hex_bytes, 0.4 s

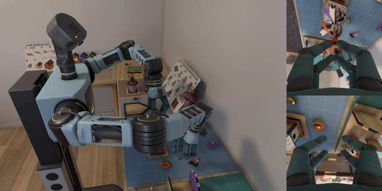R 156 644 567, -32 94 -13, 36 0 -93, 29, tips 18 -22 131, 19 22 131, -19 22 131, -19 -22 131. L 69 522 699, 13 95 -28, 92 -1 40, 8, tips 19 13 130, 19 -11 131, -19 -6 130, -19 6 130. Base. Camera 1636, -1 52 86, 100 1 0

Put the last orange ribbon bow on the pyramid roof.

800800800800800800BE580080080080080080080080080080080080081280084282280A812FFF800800800800800800800800800800800800800800800
